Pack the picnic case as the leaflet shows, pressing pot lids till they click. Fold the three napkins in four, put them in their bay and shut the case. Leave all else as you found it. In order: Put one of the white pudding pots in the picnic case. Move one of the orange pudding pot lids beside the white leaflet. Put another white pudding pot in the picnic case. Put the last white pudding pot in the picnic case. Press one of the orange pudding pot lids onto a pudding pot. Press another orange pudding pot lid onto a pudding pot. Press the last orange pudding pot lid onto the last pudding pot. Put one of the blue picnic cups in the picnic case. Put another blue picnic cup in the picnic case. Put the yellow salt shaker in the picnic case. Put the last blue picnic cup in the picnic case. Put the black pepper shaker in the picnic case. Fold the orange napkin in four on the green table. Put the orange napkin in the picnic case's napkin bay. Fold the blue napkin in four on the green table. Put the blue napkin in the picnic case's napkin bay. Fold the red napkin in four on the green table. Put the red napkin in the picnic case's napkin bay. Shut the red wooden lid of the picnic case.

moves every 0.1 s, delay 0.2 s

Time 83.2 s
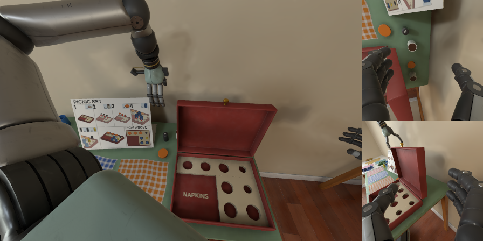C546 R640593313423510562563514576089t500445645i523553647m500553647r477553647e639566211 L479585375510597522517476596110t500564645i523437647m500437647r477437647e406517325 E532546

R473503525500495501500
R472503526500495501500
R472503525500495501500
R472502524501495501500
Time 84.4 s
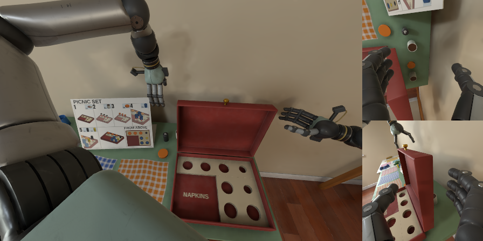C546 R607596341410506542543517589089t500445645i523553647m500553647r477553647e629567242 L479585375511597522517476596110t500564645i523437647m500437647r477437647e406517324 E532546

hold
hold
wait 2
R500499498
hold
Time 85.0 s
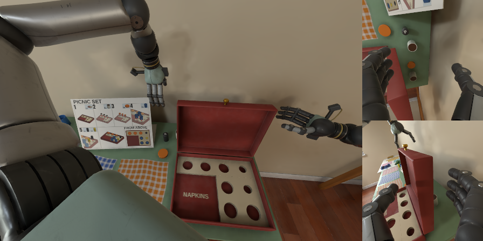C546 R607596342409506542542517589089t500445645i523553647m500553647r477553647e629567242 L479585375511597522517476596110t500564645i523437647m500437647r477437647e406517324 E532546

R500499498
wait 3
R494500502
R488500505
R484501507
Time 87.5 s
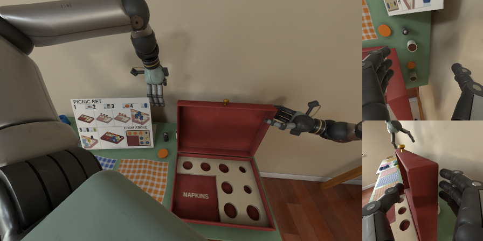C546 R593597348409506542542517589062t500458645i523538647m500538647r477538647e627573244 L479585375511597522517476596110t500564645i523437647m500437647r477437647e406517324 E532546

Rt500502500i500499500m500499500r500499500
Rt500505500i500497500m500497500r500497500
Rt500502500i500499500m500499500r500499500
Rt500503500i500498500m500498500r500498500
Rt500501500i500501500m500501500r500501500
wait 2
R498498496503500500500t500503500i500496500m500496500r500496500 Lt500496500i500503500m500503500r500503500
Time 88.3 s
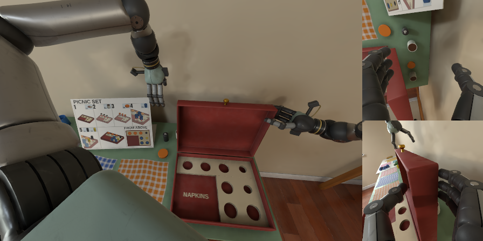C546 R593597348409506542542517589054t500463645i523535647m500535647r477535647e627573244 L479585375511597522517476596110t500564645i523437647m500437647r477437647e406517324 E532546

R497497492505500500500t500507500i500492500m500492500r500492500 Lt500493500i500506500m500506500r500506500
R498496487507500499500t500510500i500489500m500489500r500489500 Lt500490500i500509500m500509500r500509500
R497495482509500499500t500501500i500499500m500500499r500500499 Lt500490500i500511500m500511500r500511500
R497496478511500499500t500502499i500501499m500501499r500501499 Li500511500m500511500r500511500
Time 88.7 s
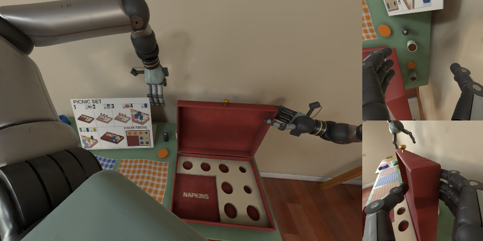C546 R593597345409504542542511590044t500468645i523530647m500530647r477530647e628576239 L479585374511597522517476596099t500559645i523442647m500442647r477442647e406517324 E532546

R497497476511500499500t500501499i500502499m500502499r500502499e508512473 Lt500495500i500504500m500504500r500504500
R498497475511500499500t500507499i500495499m500495500r500496500 Lt500495500i500505500m500505500r500505500
R498498475511500499500t500506499r500495500 L500500499i500500499m500500499r500500499
R498499475510500499500 L502504499499498500500t500496500i500506500m500506500r500506500
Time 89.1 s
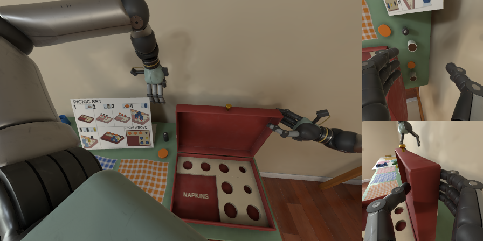C546 R591595336410499543543495590042t500471644i523531646m500530646r477530646e632582227 L479585375511597522517476596084t500552645i523451647m500451647r477451647e406517324 E532546

R497501476510500500500t500504499i500495499m500496499r500496499 L505509499498495500500t500502499i500501500m500501500r500501500
R497502476511499500500t500504500i500496500m500496500r500496500 L508515500497493500500t500500499i500502500m500502500r500502500
R498502476511499499500i500496500 L510520500495491500500t500499500i500502500m500502500r500502500
R498503477510500499500t500503500i500497500m500497500r500497500 L512525501494489500500t500485500i500508500m500508500r500508500
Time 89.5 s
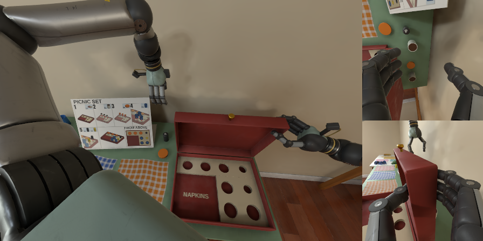C546 R590595326410493542543480588031t500476644i523525646m500525646r477525646e633587216 L481589375509598520511479597079t500551645i523454647m500454647r477454647e409517326 E532546

R497504477510500499500t500503500i500496500m500496500r500497500 L514529501494487500500t500498500i500501500m500501500r500501500
R497505477510500499500r500497500 L515532500493485500500t500499500i500499500m500499500r500499500
R498505479509499499500t500501500i500498500m500498500 L515532500494485500500i500496500m500496500r500496500e527505515
R499504484507499499500 L513531499495484500500
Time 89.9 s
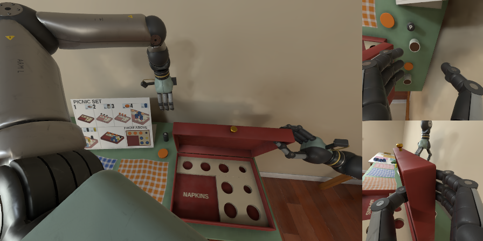C546 R590597316410488541542466584026t500478644i523523646m500523647r477523646e633590206 L487602375506599511491490599070t500545645i523457647m500457647r477457647e418519333 E532546

R499502489505500500500 L512530499496483500500
R499501494503500500500t500500501r500499500 L510530498497483501500
R499500497t500499500 L509529498498484501500
L509528498499484500500
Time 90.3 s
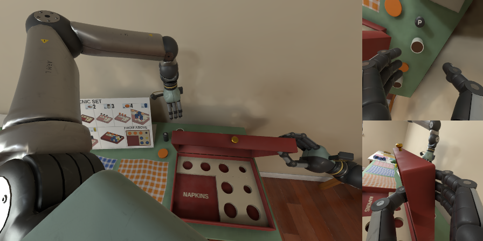C546 R589599311409485540542459581027t500478644i523522646m500522647r477522646e633590202 L492616375503600505466496594074t500547645i523455647m500455647r477455647e428523338 E532546

L509528497499484500500
L508527497498484500500
L508526498498485500500
L507522498499487500500e512517507
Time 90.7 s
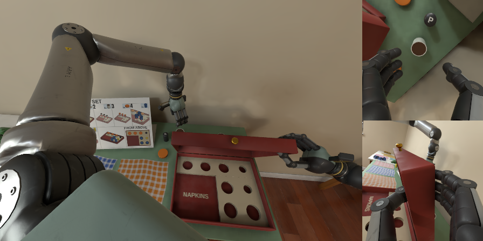C546 R589599311409485539542459581028t500477644i523522646m500522647r477522647e633590202 L496629375501600502444498583074t500547645i523455647m500455647r477455647e434530342 E532546

L505518498499489501500e510517506
L503513498499493500500
L502508499499495500500
L501503499
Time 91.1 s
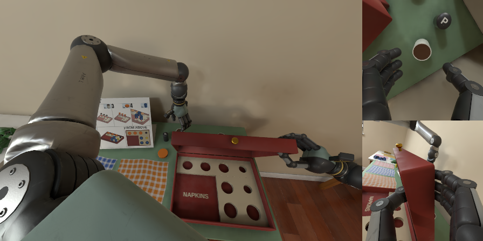C546 R589598311409485539542459581028t500476644i523522646m500522647r477522647e633590202 L499638374500600500431500573074t500547645i523455647m500455647r477455647e437536345 E532546

L500500499
hold
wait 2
L500499499
L501499499
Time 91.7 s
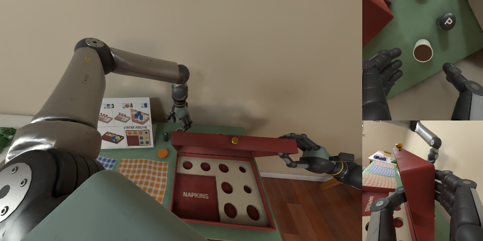C546 R589598311409485539542459581028t500476644i523522646m500522647r477522647e633590202 L499639374500600500430500571074t500547645i523455647m500455647r477455647e438536345 E532546

hold
hold
hold
L499506499t500497500i500504500m500504500r500504500
L499513499t500496500i500502500m500502500r500502500
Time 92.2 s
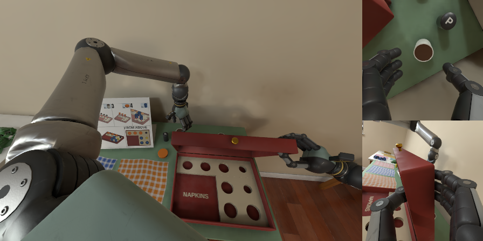C546 R589598311409485539542459581028t500476644i523522646m500522647r477522647e633590202 L500639374500600500430500571074t500547645i523455647m500455647r477455647e438536345 E532546

L499520500t500485499i500508500m500508500r500508500
L499524500t500498500i500502500m500502500r500502500
L499526499t500493499i500505500m500505500r500505500
L499523499t500504500i500499500m500499500r500499500
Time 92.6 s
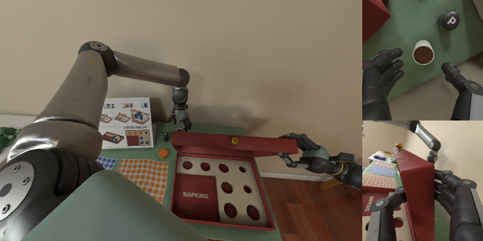C546 R589598311409485539542459581028t500476644i523522646m500522647r477522647e633590202 L500646374500600500430500571063t500540645i523459647m500459647r477459647e440541346 E532546

L500519499
L500514499
L499507499
hold
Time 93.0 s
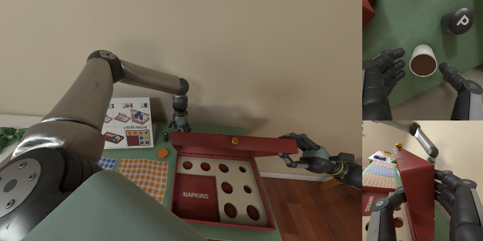C546 R589598311409485539542459581027t500476644i523522646m500522647r477522646e633590202 L500656374500600500430500571063t500541645i523460647m500460647r477460647e442546347 E532546

hold
hold
Lt500498500i500502500m500502500r500502500
Lt500495500i500505500m500505500r500505500
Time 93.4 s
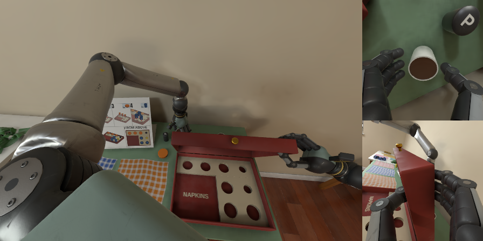C546 R589598311409485539542459581027t500476644i523522646m500522647r477522646e633590202 L500657374500600500430500571064t500542645i523460647m500460647r477460647e442546347 E532546

hold
Lt500495500i500505500m500505500r500505500
Lt500495500i500505500m500505500r500505500
Lt500495500i500505500m500505500r500505500
Lt500495500i500505500m500505500r500505500
Lt500495500i500505500m500505500r500505500
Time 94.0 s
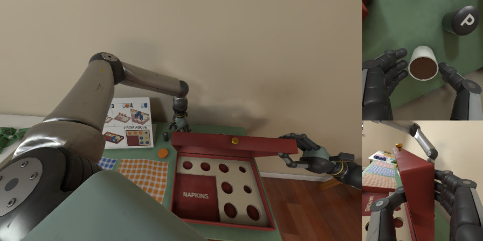C546 R589598311409485539542459581027t500476644i523522646m500522647r477522646e633590202 L500657374500600500430500571052t500536645i523466647m500466647r477466647e442546347 E532546

Lt500501500i500505500m500501500r500505500
L500499499t500501500i500505500r500505500
Li500505500r500505500
Li500505500r500505500
Li500505500r500505500
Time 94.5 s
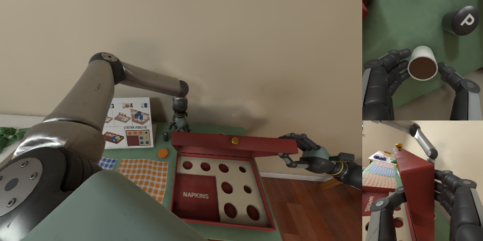C546 R589598311409485539542459581027t500476644i523522646m500522647r477522646e633590202 L500657374500600500430500571050t500535645i523473647m500468647r477473647e442546347 E532546

Li500505500r500505500
Li500505500r500505500
Li500505500r500501500
Li500505500r500499500
Lt500497499i500501499m500502499r500502499
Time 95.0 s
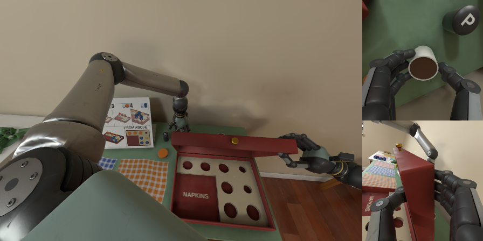C546 R589598311409485539542459581027t500476644i523522646m500522647r477522646e633590202 L500657374500600500430500571050t500536645i523479647m500468647r477478647e442546347 E532546

Lt500491498i500503498m500504499r500506498
Lt500486497i500505498m500506499r500508498
Lt500486497i500506498m500506499
Li500506498m500507499
Li500507498r500507498
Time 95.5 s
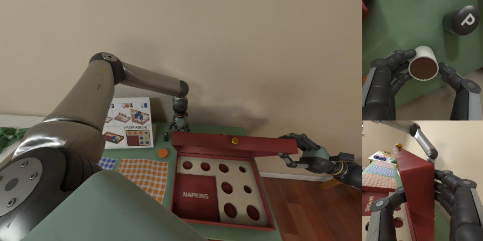C546 R589598311409485539542459581027t500476644i523522646m500522647r477522646e633590202 L500657374500600500430500571047t500534645i523480646m500469646r477479646e442546347 E532546

hold
hold
L499492499e503495500
L498485499e499490499
L498478499e496487498
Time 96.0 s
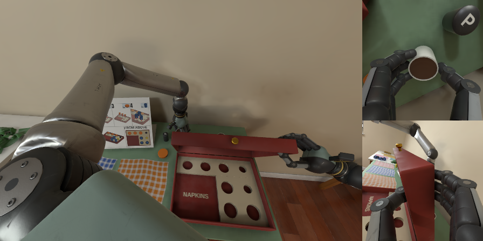C546 R589599311409485539542459581028t500476644i523522646m500522647r477522646e633590202 L500656374500600500430500571047t500534645i523481646m500469646r477479646e442546347 E532546

Rt500498501i500502500m500502500r500502500 L497474498
L496472497500499500500
Rt500497501 L491474495500498500500
L486476491500496500500
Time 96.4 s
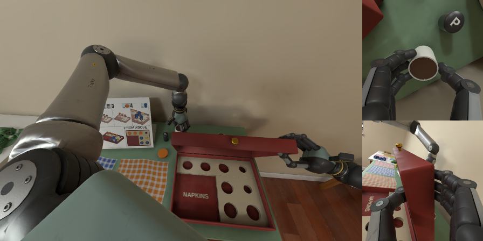C546 R589599311409485539542459581030t500475645i523523646m500523647r477523647e633590202 L498646374500600500429500571047t500534645i523481646m500469646r477479646e438540346 E532546

L481480486500495500500
Rt500500499 L476484483500494500500
Rt500501500 L474487481500493500500
L475489481500493500500
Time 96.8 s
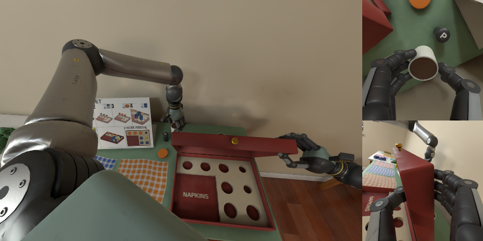C546 R589599311409485539542459581032t500474645i523524646m500524647r477524647e633590202 L490637369500600500424500566047t500534645i523481646m500469646r477479646e427537342 E532546

R500499500 L475490480500493500500e475498489
R500498504498500500500 L478491478499493500500
R500496508496500500500 L481492476499493501500
R501494514493500501500 L486494475500493501500
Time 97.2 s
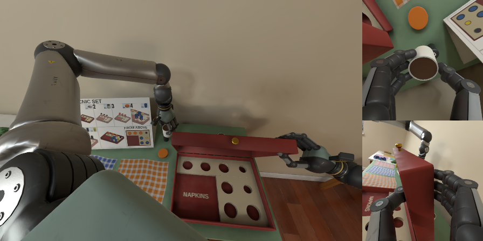C546 R589598312409485539542460582032t500474645i523524646m500524647r477524647e633590204 L480633360501600500418500557047t500534645i523481646m500470646r477479646e414537337 E532546

R502494518491500501500 L491496474500494500500
R502494519490500501500t500501499 L493498473500494500500
R502494520490500501500 L494499473500495500500
R502495520490500501500 L495499472499495500500
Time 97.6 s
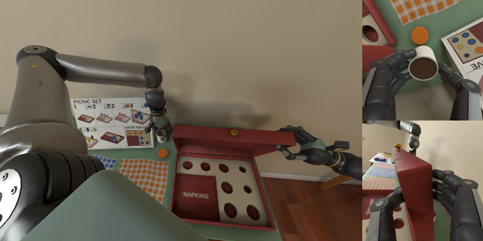C546 R590596320409489541542472586032t500474645i523524646m500524647r477524647e633589211 L475631349500600501412500548047t500534645i523481646m500470646r477479646e407539333 E532546

R503496521490500501500 L495499472499494500500
R503497521490500501500 L496499472500494500500e497499497
R502498520490501501500 L498499472500495500500
R502499520490501501500t500502500 L503500473500495500500
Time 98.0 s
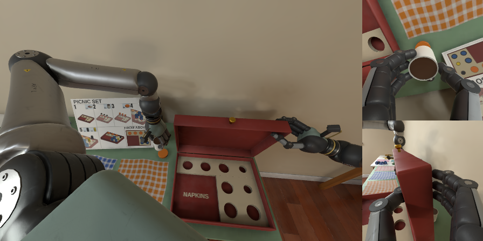C546 R591595329409494542542486590032t500474645i523524646m500524647r477524647e633586221 L474631337500600500409500541047t500534645i523481646m500470646r477479646e404540331 E532546

R502499520490500501500 L510501475500494500500
R503501521490500500500 L522502480500495500500
R503502521490500500500 L531503486499496500500
R502502519491500501500 L536503490499497500500e547487520
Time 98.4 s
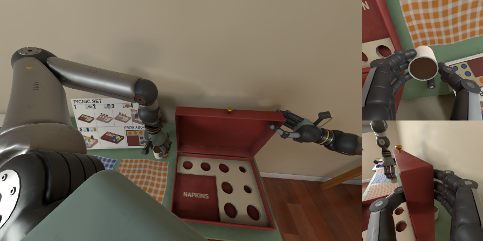C546 R592595339410500543543501590031t500475645i523524646m500524647r477524647e631581232 L479632327500600501406500533047t500534645i523481646m500470646r477479646e410538335 E532546

R501502517491500501500 L537503491500497500500
R500502512493500501500 L537503491500497500500
R500501508495500500500t500499500 L537503491500497500500
R500500503 L537503492500497499500
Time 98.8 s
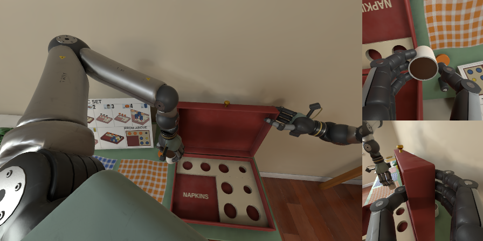C546 R593597347409504542542513590031t500475645i523524646m500524647r477524647e626575243 L494635322499600500404499528047t500534645i523481646m500470646r477479646e431534342 E532546

R499499500 L538503493500497499500
L538503494500497500500e544499503
L539502495501497500500e543497501
L540502497501498499500e540501499
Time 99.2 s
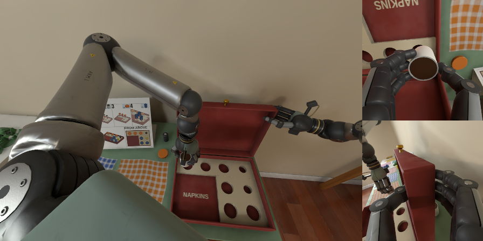C546 R593598349409505542542515589032t500474645i523524646m500524647r477524647e626574245 L511636320499600500403499524047t500534645i523481646m500470646r477479646e451533345 E532546

L542502499500498499500e540503497
L542502500
L543501500500499499500
L543502500500498499500
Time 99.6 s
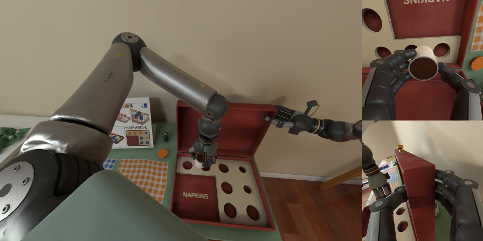C546 R593597349409505542542515589032t500474645i523524646m500524647r477524647e626574245 L530638319500600500402500521047t500534645i523481646m500470646r477479646e469534344 E532546

L542502501
L537506501501499500500
L530509501501499500500e529507490
L524513501e524509491
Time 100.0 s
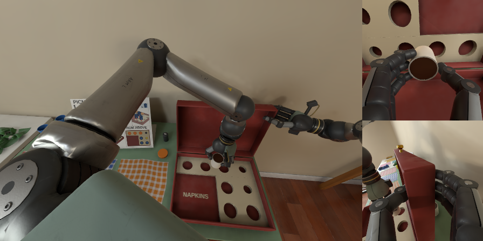C546 R592597349409505542542515589032t500474645i523524646m500524647r477524647e625574245 L548640320499600500402499519047t500534645i523481646m500470646r477479646e485537340 E532546

L517515501i500506499e519512493
L510514500e512511496
L506510500
L502505500
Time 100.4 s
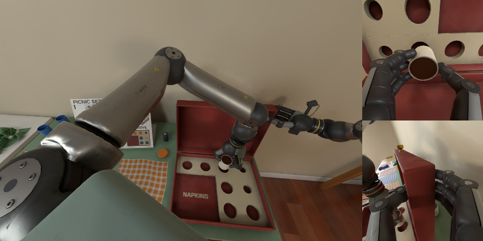C546 R592597349409505542542515589032t500474645i523524646m500524647r477524647e625574244 L557646321499600500402499518047t500534645i523480647m500469646r477479646e493541337 E532546

L500501500
hold
hold
Ri500500501
hold
